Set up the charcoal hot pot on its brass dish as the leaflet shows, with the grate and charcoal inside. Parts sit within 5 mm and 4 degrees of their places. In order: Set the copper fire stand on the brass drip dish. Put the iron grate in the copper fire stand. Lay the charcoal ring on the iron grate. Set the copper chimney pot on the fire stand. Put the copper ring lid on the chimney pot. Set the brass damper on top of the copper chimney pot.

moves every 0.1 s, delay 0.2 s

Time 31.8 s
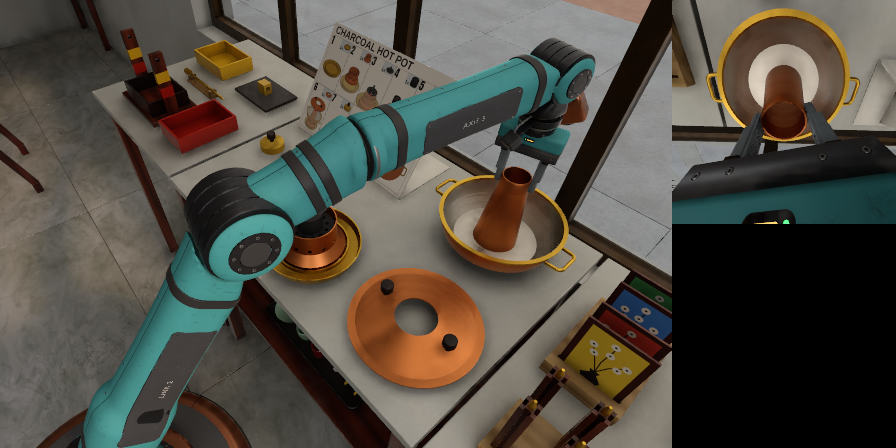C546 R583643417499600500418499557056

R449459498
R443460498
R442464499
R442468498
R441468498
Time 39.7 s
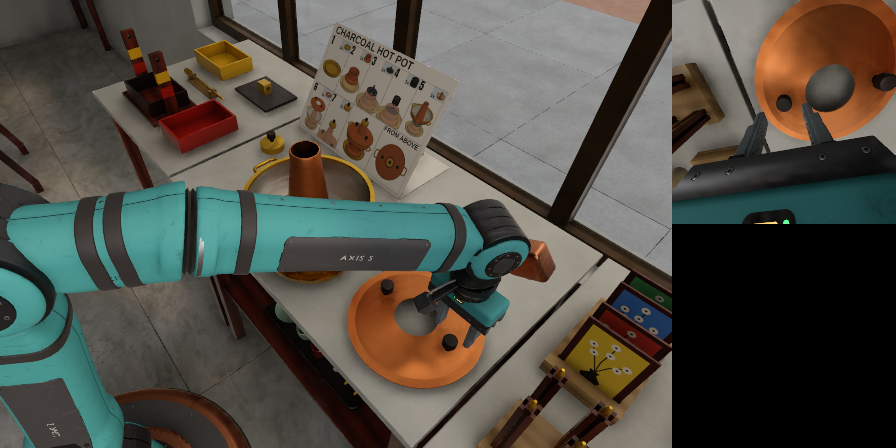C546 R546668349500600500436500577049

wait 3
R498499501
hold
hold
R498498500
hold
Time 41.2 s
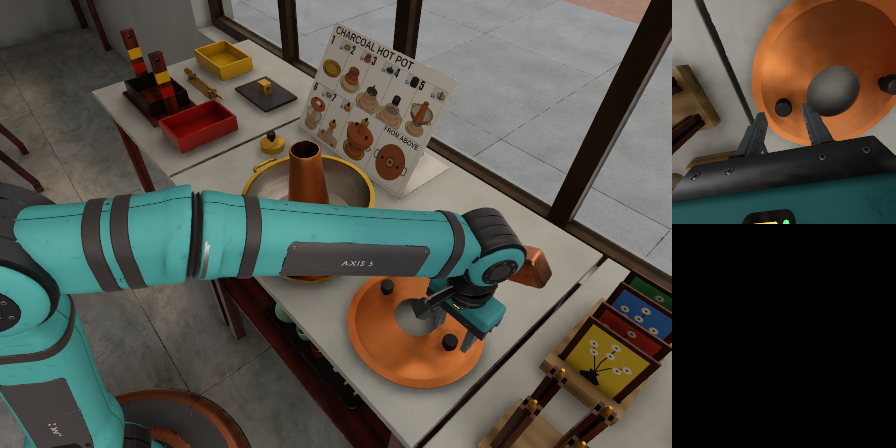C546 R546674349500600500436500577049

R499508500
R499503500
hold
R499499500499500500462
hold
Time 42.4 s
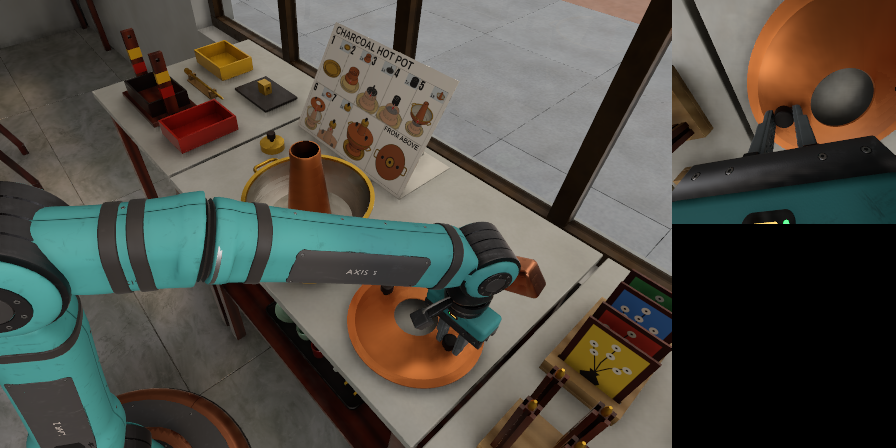C546 R546678349500600499436501577025

R511445490
R515439486
R515437486
R512436488
R507435493501500501500
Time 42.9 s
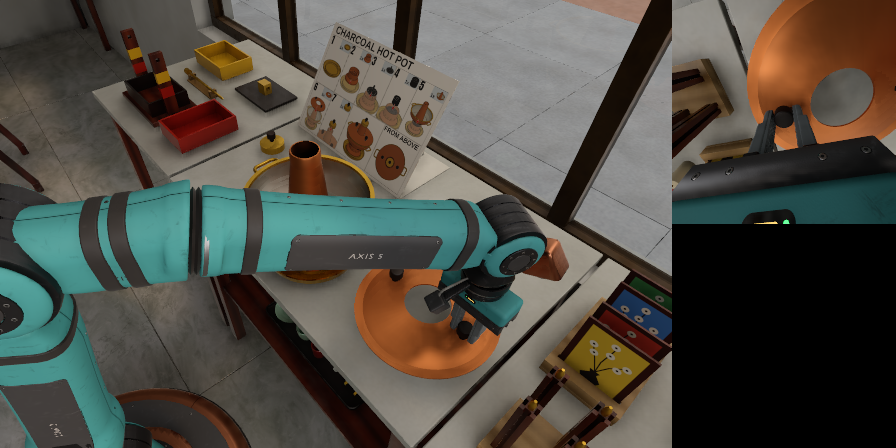C546 R551655344500600500435500576025

R498435502
R490437510
R480442519
R472448526
R465455532501500501500
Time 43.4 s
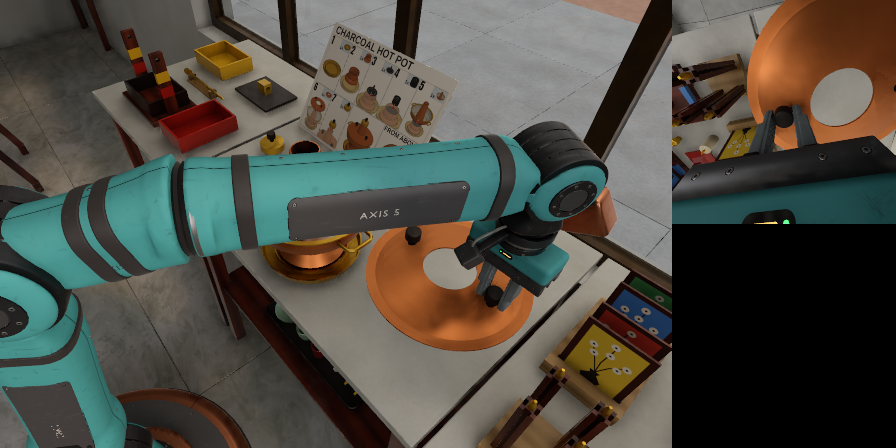C546 R550627346499600500435500576025

R461460537
R458467539502499501500
R456472541
R454477542
R453481544502500502500
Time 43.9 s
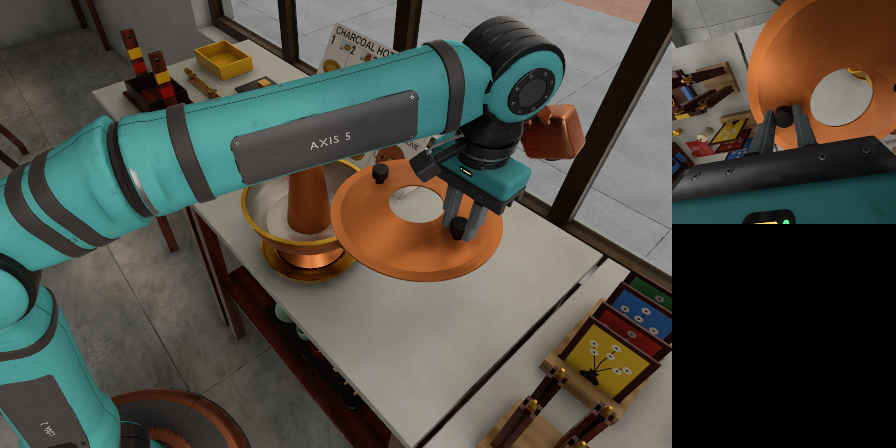C546 R533610363499600500435499576025

R452485544
R452488544
R452492545
R452496545
R454503543
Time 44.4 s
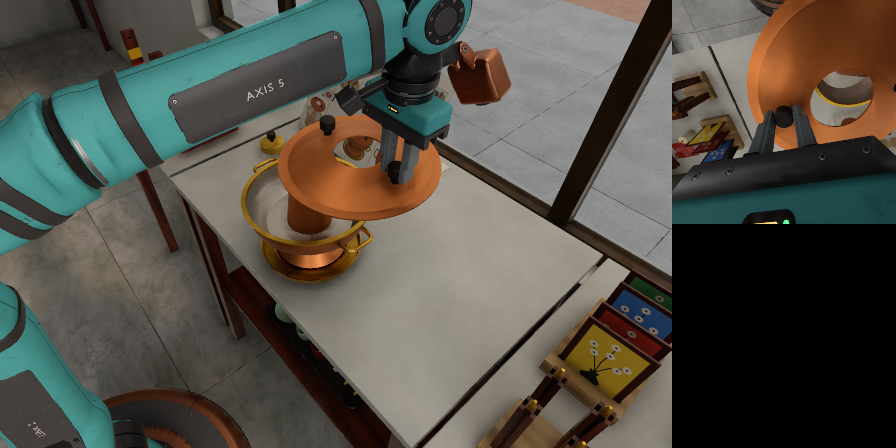C546 R514604381498600501435498576025

R458508538
R469513528
R481515517
R491511508
hold
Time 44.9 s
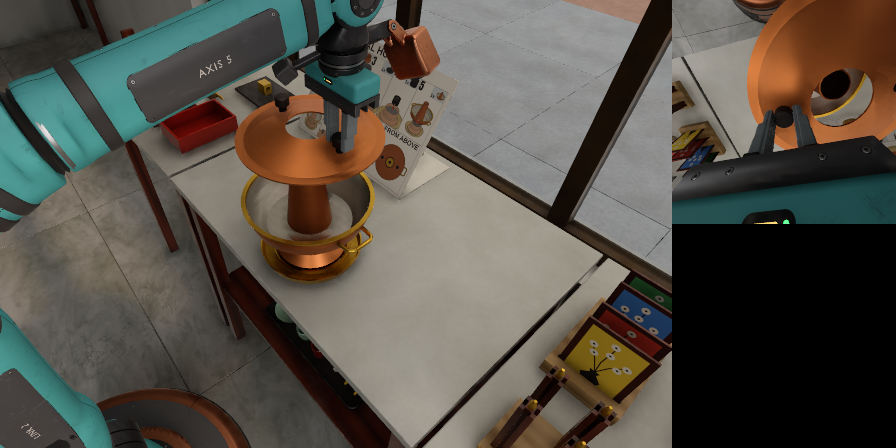C546 R496608399498600501435498576025

hold
R499498499502500502500
hold
hold
hold
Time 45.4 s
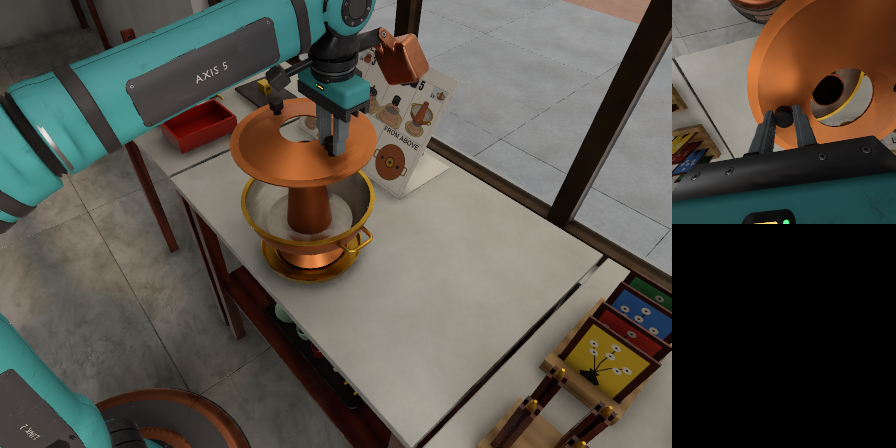C546 R495610400497600502435496576025

hold
hold
R499498499
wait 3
R499508499500499500500
R500519499499499500500
R500534499
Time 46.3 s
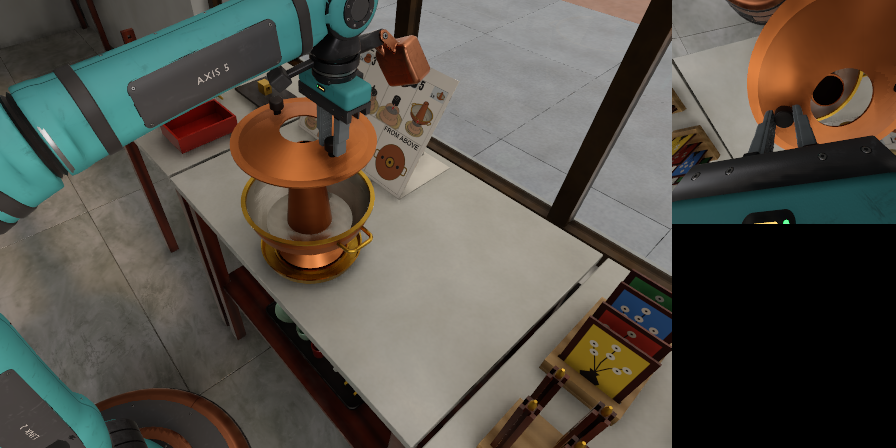C546 R495611400497600502435497576025

R499542500499500501500
R499547499
R499547499
R499541499
R498533500
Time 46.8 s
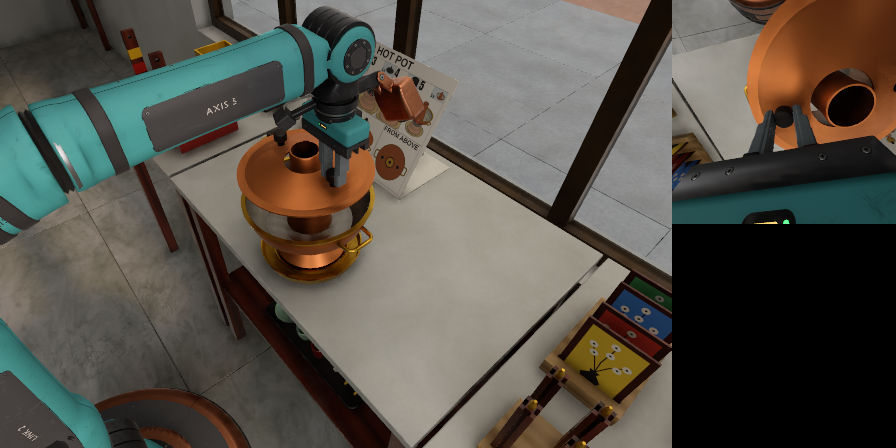C546 R496631400497600499434499575025

R498522500
R499515500
R499507499
hold
hold
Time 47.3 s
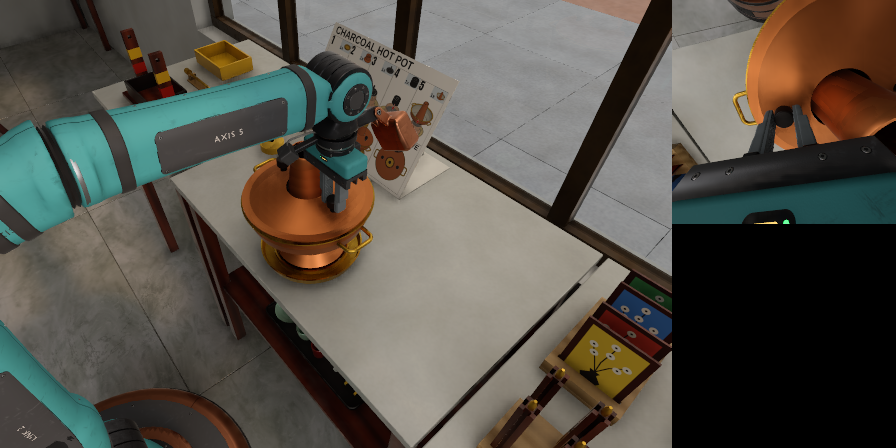C546 R495642400497600499434499575025

R499499500
hold
R499500500500500499515
hold
hold
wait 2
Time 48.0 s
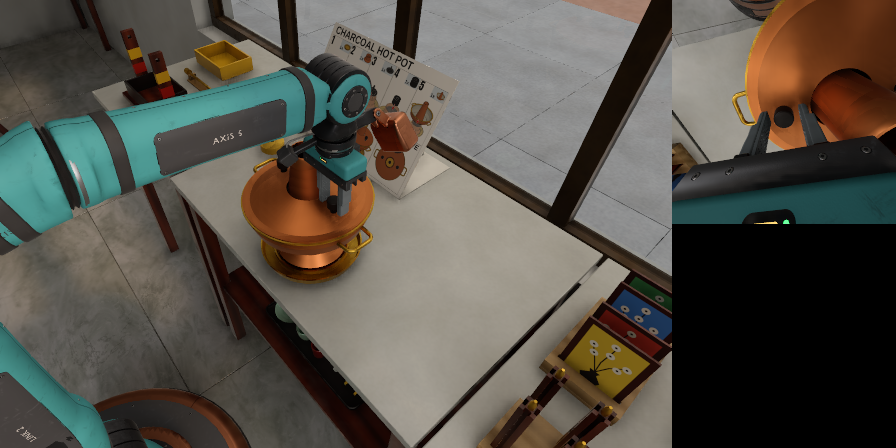C546 R495642400498600500434499575040

hold
R499491499
R500482500
R507476504500501500500
R515476511500502500500
R522481524500504500500
R523485537500505500500
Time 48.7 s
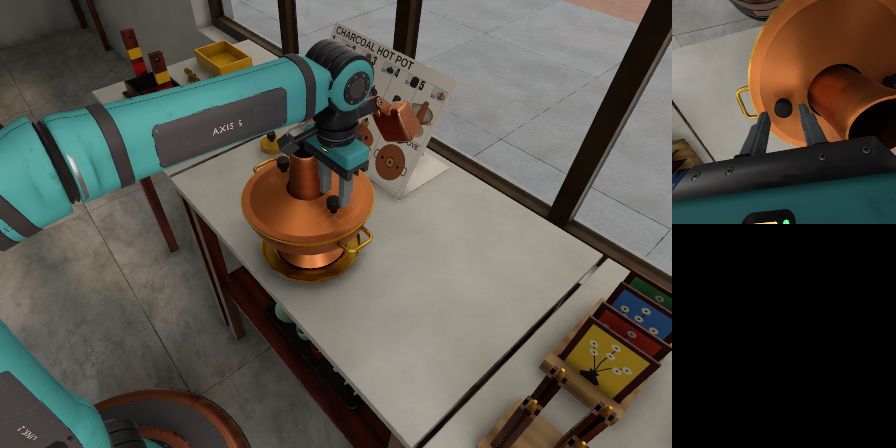C546 R498635401498600500435499576040

R516493549500506500500
R505499557500507500503
R493504559500507499500
R484507558500508499500
R477510555500508499500
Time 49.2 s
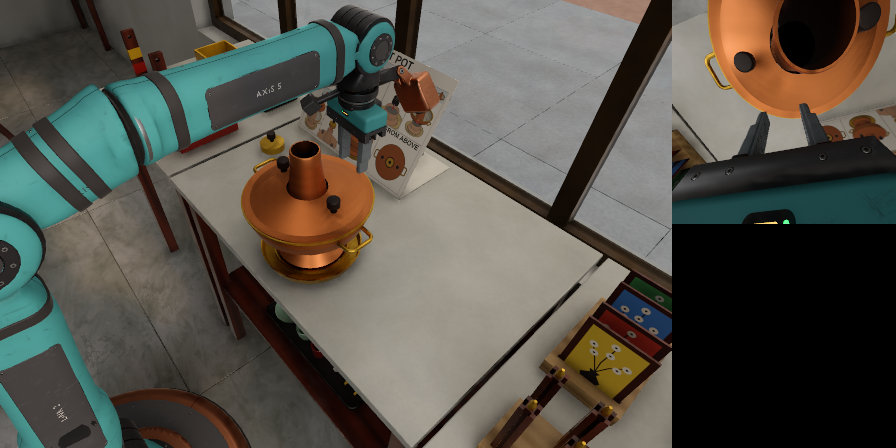C546 R504633424498600499443499582043

R474512553500508500504
R471513552501509500500
R469514551501509500503
R467515549501509500500
R467516548500509500500
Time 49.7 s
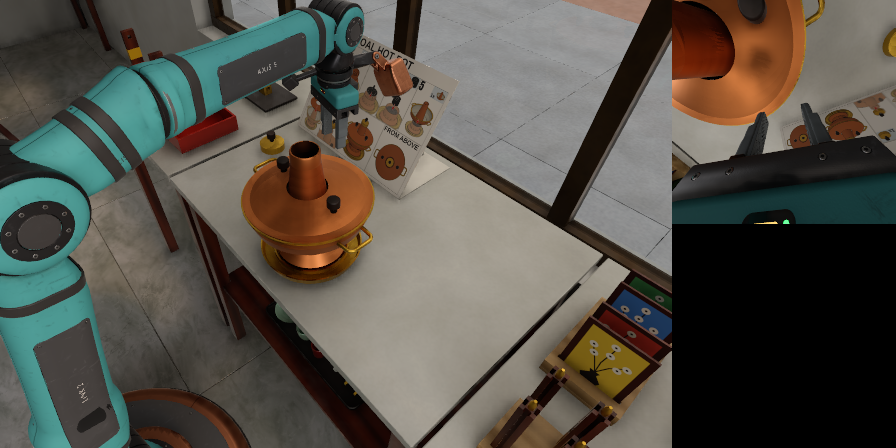C546 R493639449499600499455500589050

R466516547500509500500
R465517546500509500500
R465517546501508500500
R465519545501508500500
R465519545501508500500
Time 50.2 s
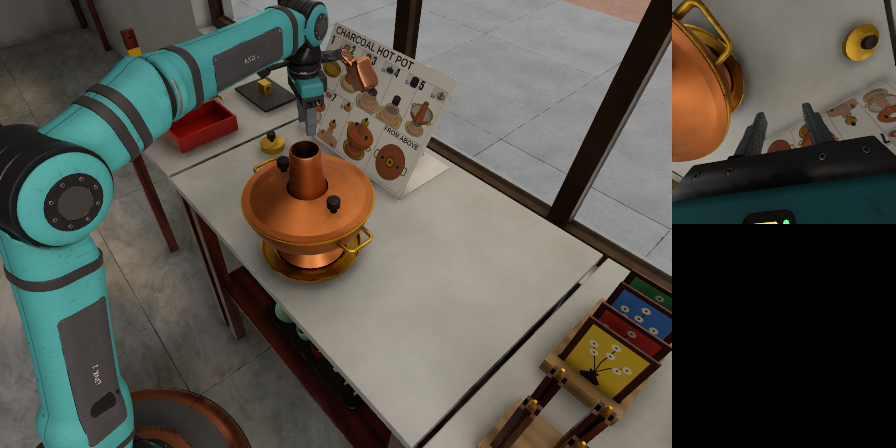C546 R477647472499600499468501595050

R465520544501508500500
R466521544501508500500
R466523543500508500500
R468525541500507500500
R471525538501506500500
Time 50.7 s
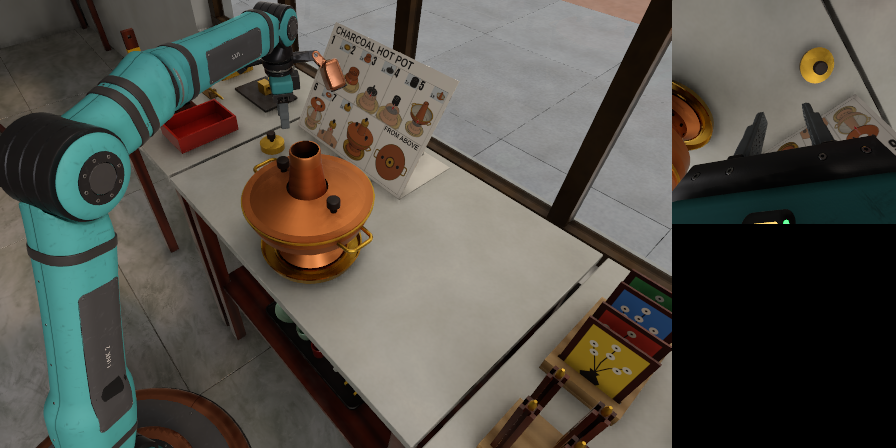C546 R460659495500600499482501598050

R479523528501504500500
R486517518
R494510508500501500500
hold
hold
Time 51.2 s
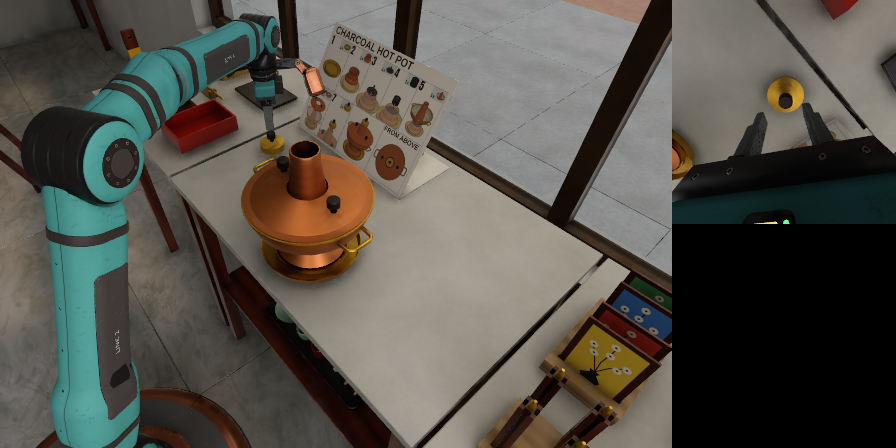C546 R452668506500600499487501599050

R500498499501500500500
hold
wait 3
R501498498
R501498497
hold
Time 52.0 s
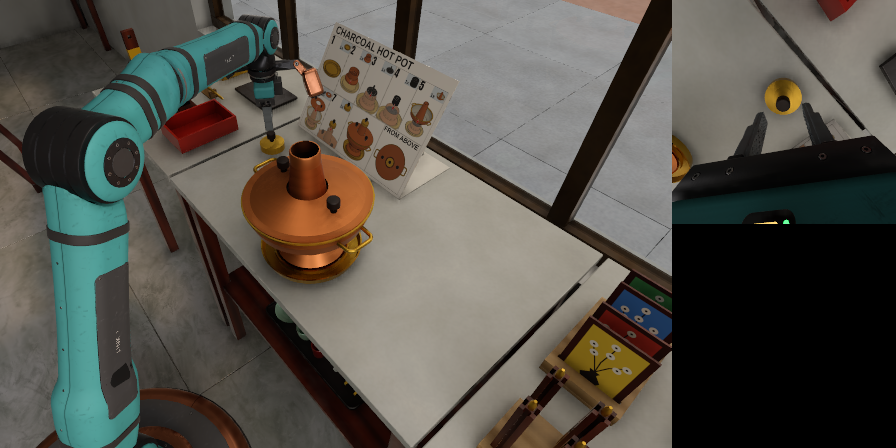C546 R452668506500600500487500599050

hold
R500498499
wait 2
R500504499
R500511498
R500521498
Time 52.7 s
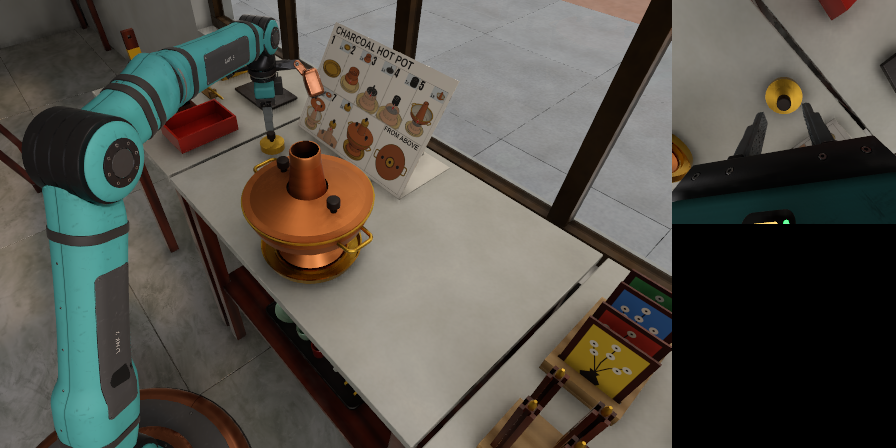C546 R452668506500600500487500599050

R500525498
R501523499
R500518499
R500509499
R500503499
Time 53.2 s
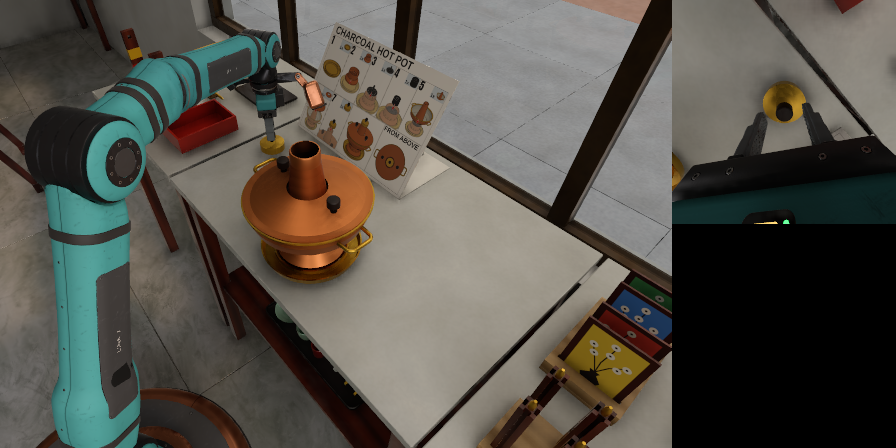C546 R452678506500600500487500599050

hold
R500499499500500500463
hold
hold
hold
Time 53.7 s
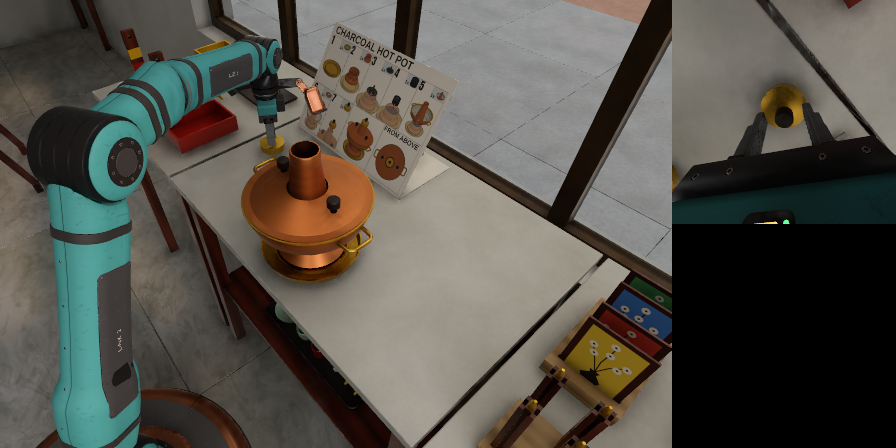C546 R452680506500600500487500599033

hold
hold
R500489498
R501478497
R503462491
R505452484
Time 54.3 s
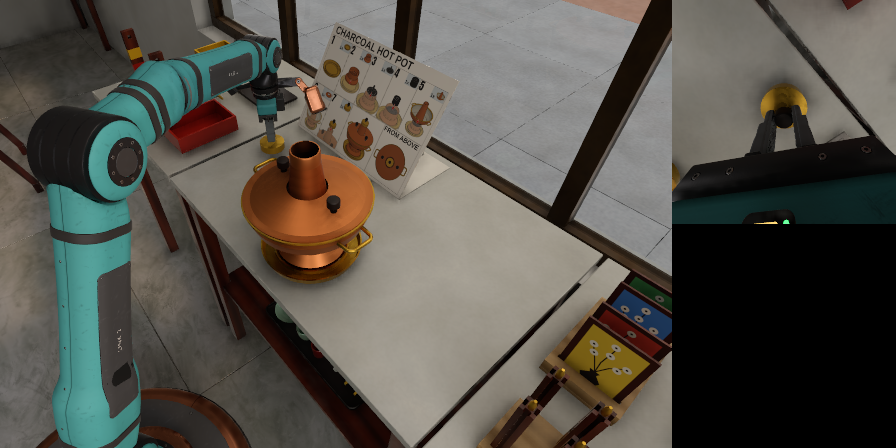C546 R453675505500600500487500599022

R508446476
R510445471
R511448467
R512450465
R512451462
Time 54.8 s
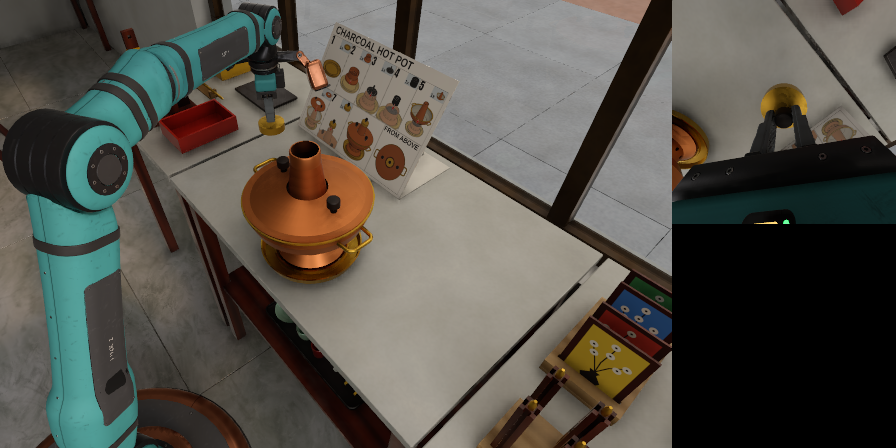C546 R456652494500600500487500599022

R513453461
R514454459
R514456458
R515458456
R515460454
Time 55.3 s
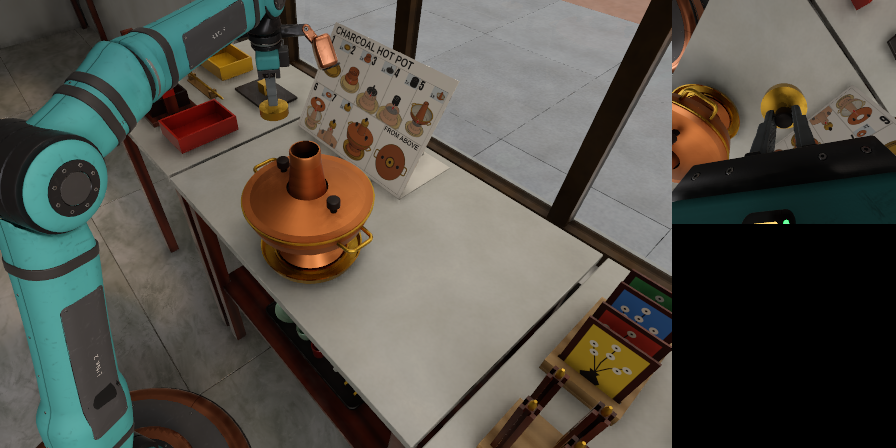C546 R462631475500600500487500599022

R516463453
R516465451
R517467449
R518470448
R518474447
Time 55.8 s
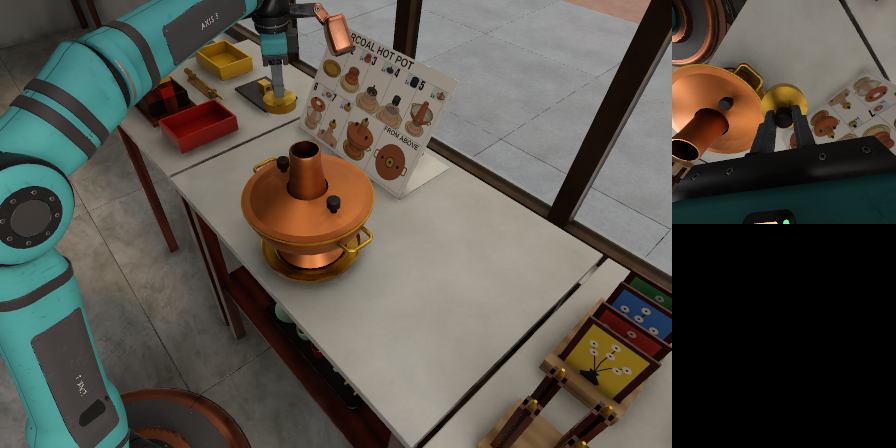C546 R469616456500600500488500599022

R519478446
R519483444
R519487443
R519494445
R517500450
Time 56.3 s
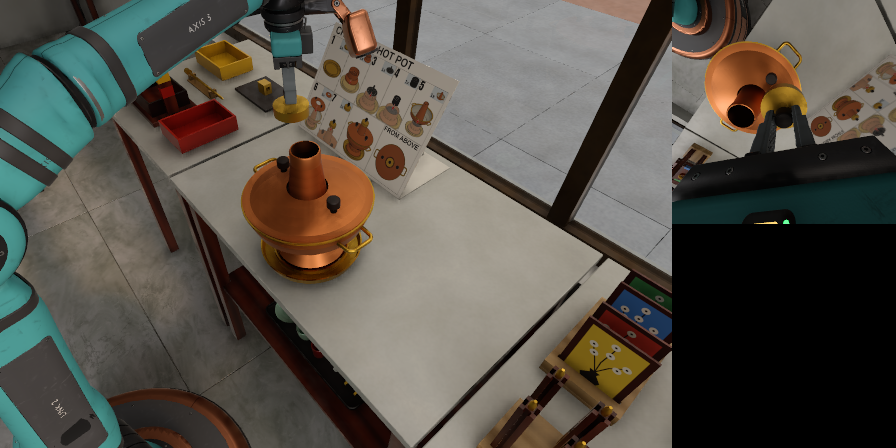C546 R478606428500600500488500599022

R513507462
R508509475
R503507488
hold
hold
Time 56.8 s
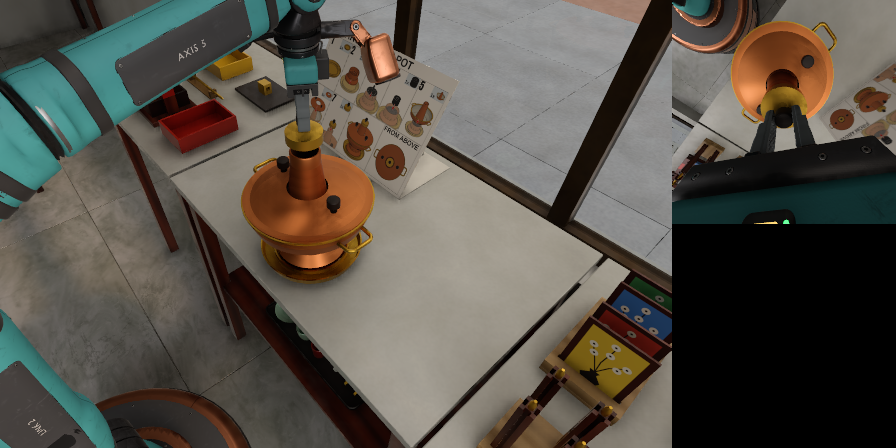C546 R483610414500600500488500599022

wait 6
R499499500
hold
hold
hold
R499505499
R499511499
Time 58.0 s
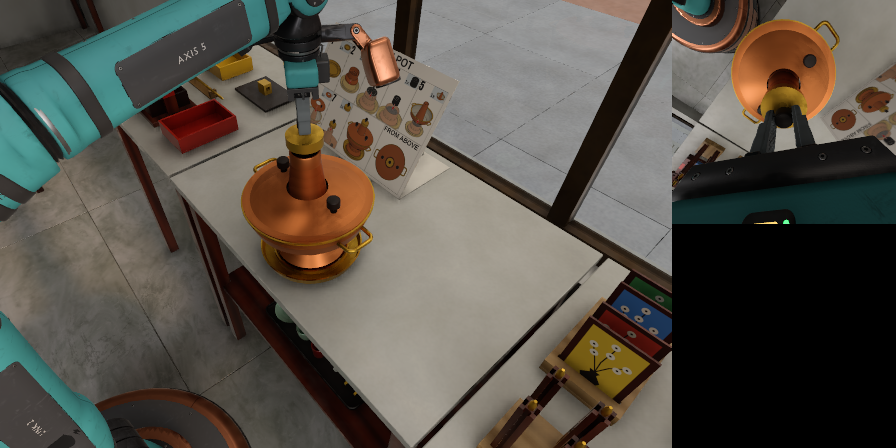C546 R483610414500600500487500599022

R499514499
R499513499
R499511499
R499509499
R499505499
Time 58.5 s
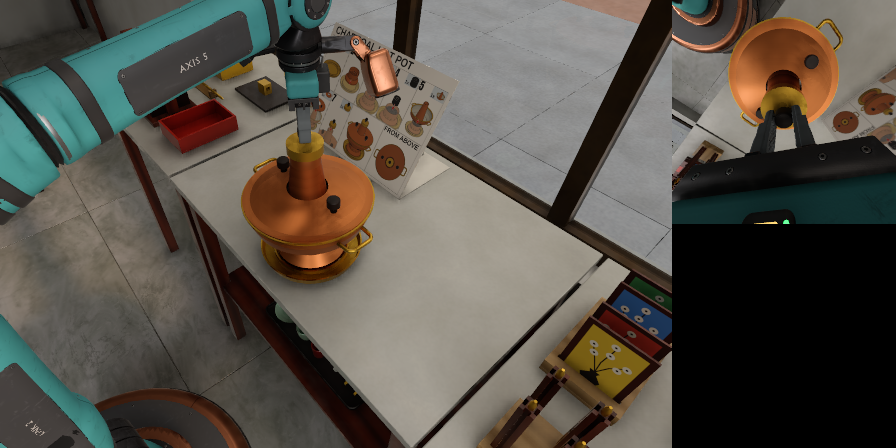C546 R483615414500600500487500599022

hold
hold
hold
R500500500500500500521
hold
hold
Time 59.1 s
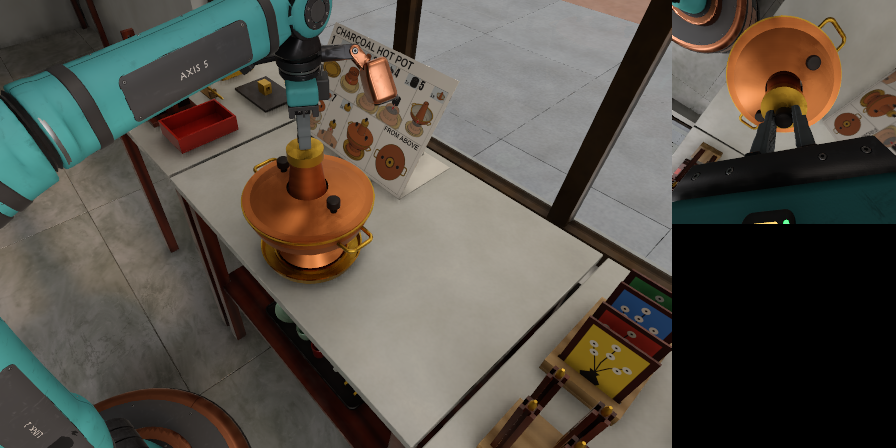C546 R483617414500600500487500599026

R499499499
hold
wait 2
R499491499
R499481498
R496468496
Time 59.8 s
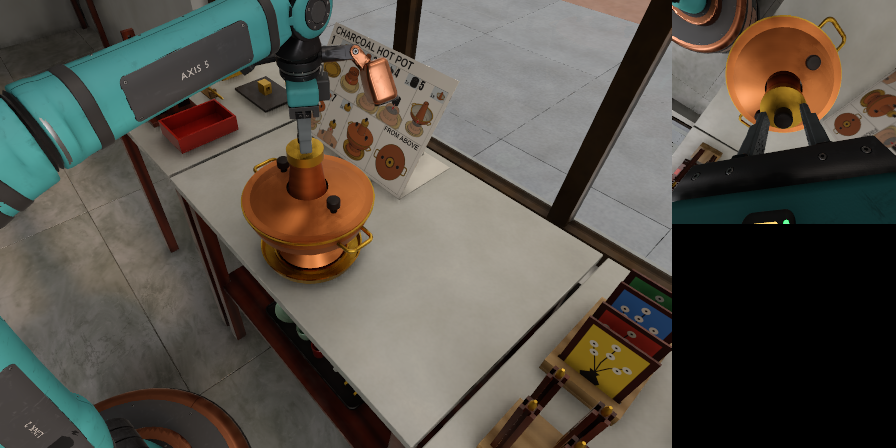C546 R483617414500600500487500599043

R492460491
R483462481
R474469470
R469477464
R469482465
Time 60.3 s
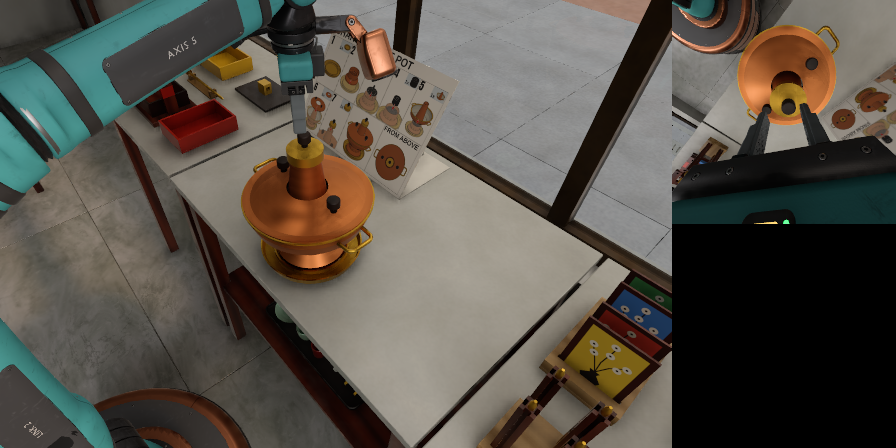C546 R479603410500600500487500599043

R475487472
R482491480
R490495489
hold
hold
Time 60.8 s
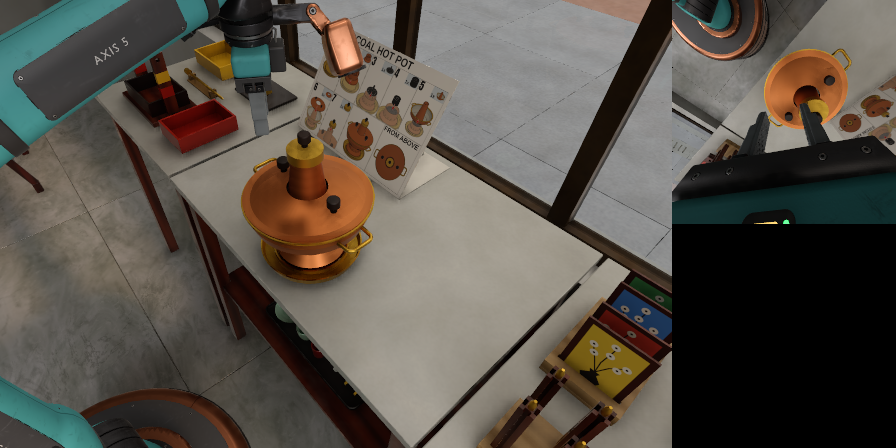C546 R467596397500600500487500599043

hold
hold
hold
hold
hold
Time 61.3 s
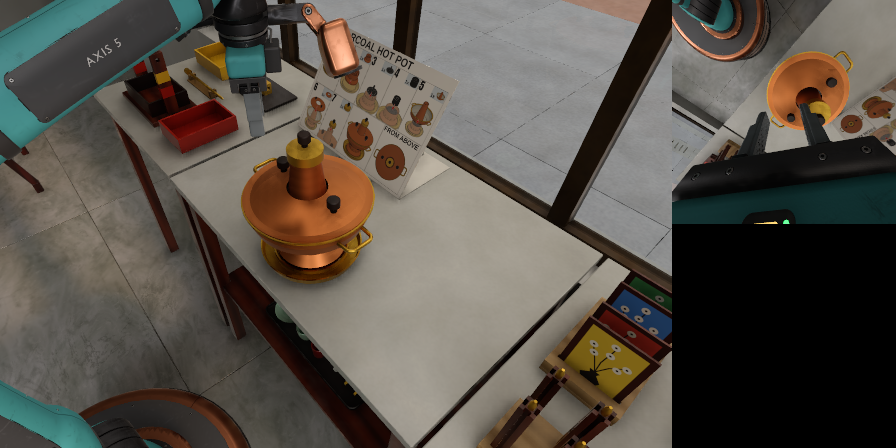C546 R467596397500600500487500599043

hold
hold
hold
hold
hold
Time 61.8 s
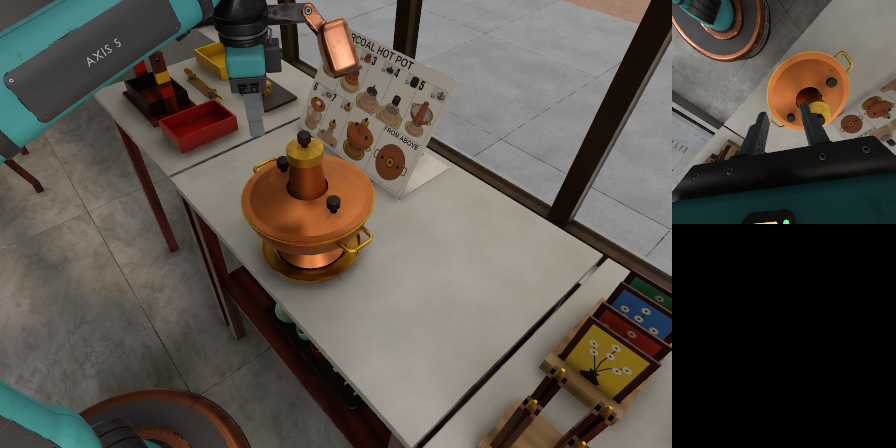C546 R467596397500600500487500599043

done
